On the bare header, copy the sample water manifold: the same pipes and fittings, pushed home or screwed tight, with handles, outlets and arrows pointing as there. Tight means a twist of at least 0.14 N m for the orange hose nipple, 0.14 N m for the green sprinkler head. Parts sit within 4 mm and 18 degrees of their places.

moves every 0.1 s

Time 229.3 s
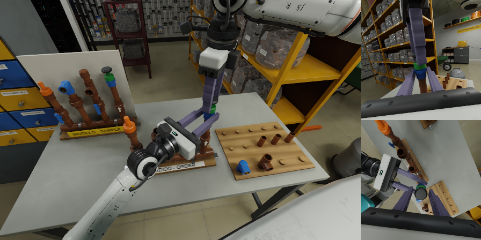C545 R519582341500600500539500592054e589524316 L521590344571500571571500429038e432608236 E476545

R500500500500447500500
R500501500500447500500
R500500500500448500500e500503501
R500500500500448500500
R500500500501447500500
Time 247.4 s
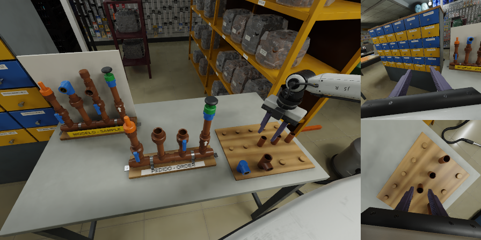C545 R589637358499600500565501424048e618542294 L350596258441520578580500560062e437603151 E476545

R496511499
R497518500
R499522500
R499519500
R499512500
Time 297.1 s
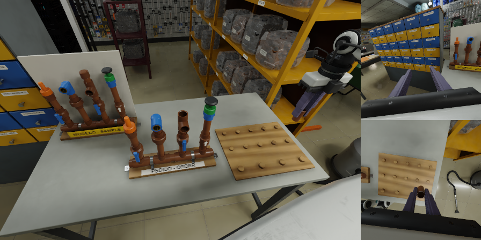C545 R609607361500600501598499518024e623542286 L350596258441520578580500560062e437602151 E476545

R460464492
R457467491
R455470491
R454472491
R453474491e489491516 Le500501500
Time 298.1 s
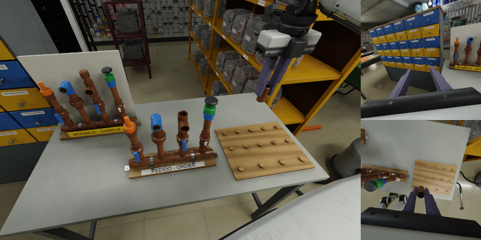C545 R560577351501600501598499518024e610534303 L350596258441520578580500560062e437603151 E476545

R450482490e474484522
R449482490e472483521
R449482490e470484520
R449484490e468480517
R449487490e466477514
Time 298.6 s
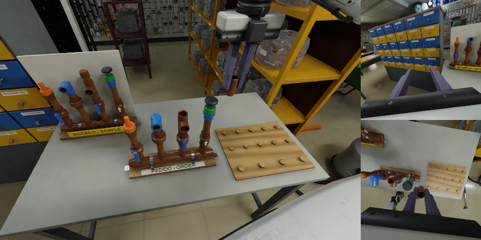C545 R529566344501600500598499518024e593523314 L350596258441520578580500560062e437603151 E476545

R448490490e463481514
R448495490e463487513
R451506491
R457517492
R471525495
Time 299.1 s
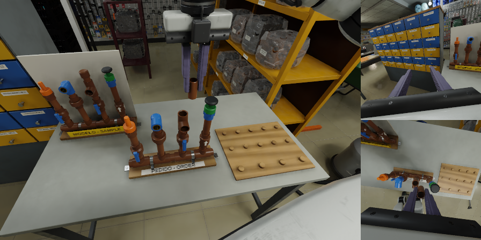C545 R504565338501600500598499518024e572517321 L350596258441520578580500560062e437603151 E476545

R485528498
R495522499
R499513500
R500506500
hold
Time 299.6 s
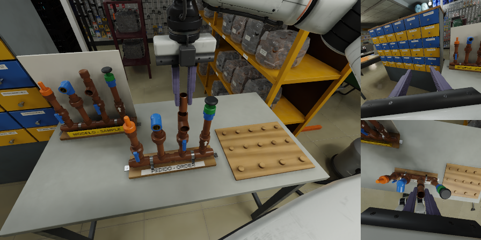C545 R498576337500600500598500518024e571521322 L350596258441520578580500560062e437603151 E476545

hold
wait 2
R500504500
R500508500
R500510501
R500510501500500501500
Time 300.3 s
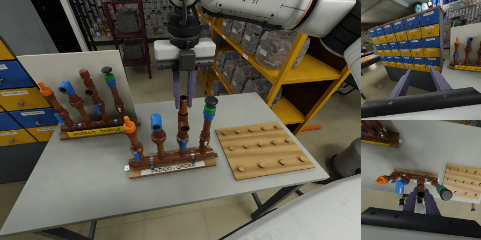C545 R498579337500600500598500518024e571523323 L350596258441520578580500560062e437603151 E476545

R500511500
R500512500
R500512500
R500510500
R500505500
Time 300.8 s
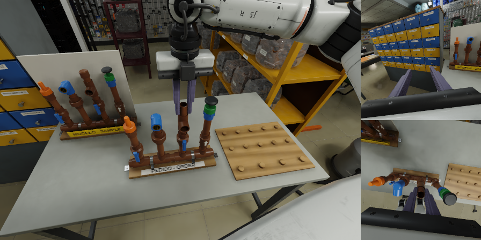C545 R498585337499600500598501518024e572525323 L350596258441520578580500560062e437603151 E476545

hold
hold
R500501500499500500510
R500499500500500500522
hold
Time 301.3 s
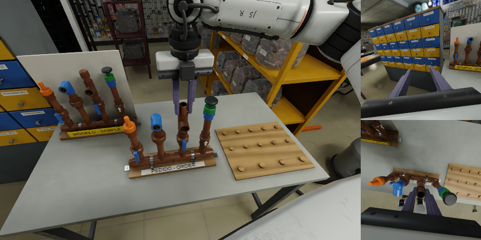C545 R498585337500600500598500518038e572525323 L350596258441520578580500560062e437603151 E476545

R500499500500500500500
hold
hold
hold
R500492500
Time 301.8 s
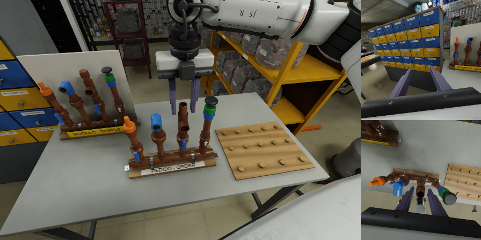C545 R498584337500600500598500518046e572525323 L350596258441520578580500560062e437603151 E476545

R500484500
R502477500
R507474501500502500507
R521476503501505500500e517489492
R536482506502507499500
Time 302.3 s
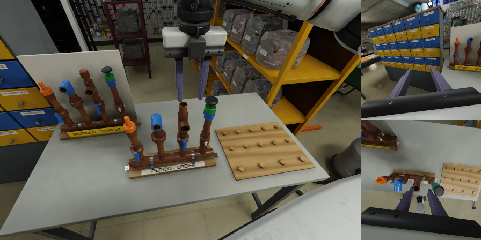C545 R505572339499600502599500513047e575520321 L350596258441520578580500560062e437602151 E476545

R546490507503509499500
R550496508503511499500
R552498508503512499500
R552500509503513499500
R552501508503513499500
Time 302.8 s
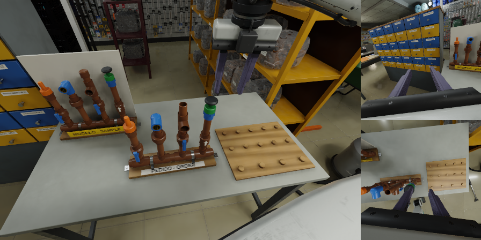C545 R533570344501600508600500490053e596524312 L350596258441520578580500560062e437602151 E476545

R552500508504513499500
R552500508504513499500
R552501508503513499500
R551504509503512499500
R549506508503511499500
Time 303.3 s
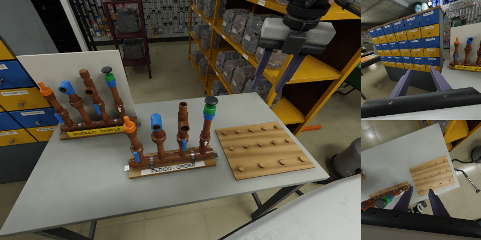C545 R562571349504599514594501466053e613532299 L350596258441520578580500560062e437602151 E476545

R543511506502509498500
R534514505502506498500
R519514504502504499500
R508512502
R502507500500501500500
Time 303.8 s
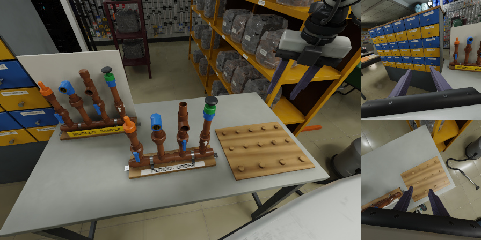C545 R574578351507599516591501458053e620537291 L350596258441520578580500560062e437602151 E476545

hold
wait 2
R500500500
R500502498498501501500
R500505496497503503500
R501507495495505505500
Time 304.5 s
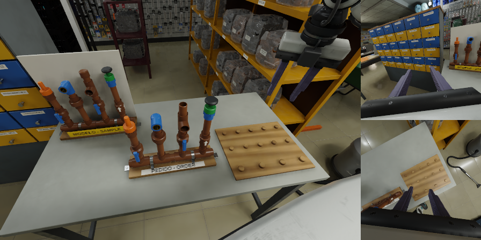C545 R574579350505599513590502456053e620538290 L350596258441520578580500560062e437603151 E476545

R501509493493506506500
R501511491492508507500
R501511489491510508500
R502511488490511510500
R503511487489513511500
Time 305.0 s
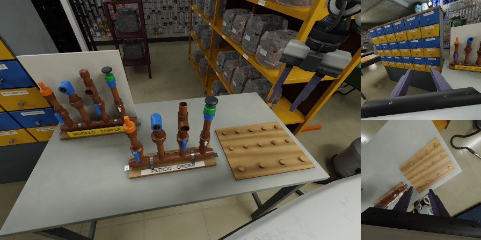C545 R575585345491600497580506441053e622540288 L350596258441520578580500560062e437603151 E476545

R503509487488515511500
R505507488487516511500
R507506489487517511500
R509505491487519511500e505498488 Le500500501
R512503493487520510500e505496488
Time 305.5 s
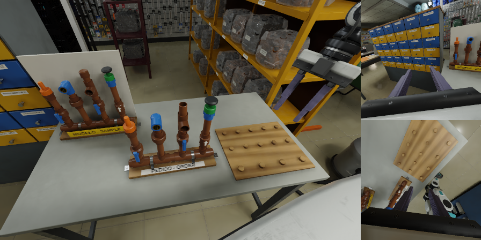C545 R578588339467593481558503418053e625541282 L350596258441520578580500560062e437603151 E476545

R517502494486523510500e504494487
R520500498488522509500e505493488 Le501499500
R521498500490522507500e503492488
R524497501490522505500e503490489
R526494503491522505500e502488491
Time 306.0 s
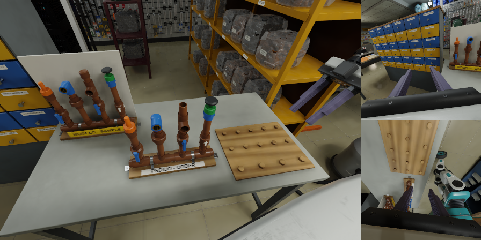C545 R588589337446582479522490403053e627537276 L350596258441520578580500560062e437602151 E476545

R528492506493522504500e501486492
R529490507494522503500e501486494
R529487509494521502500e499485496
R530484511496521501500e499483498
R529483512497520501500e497481499
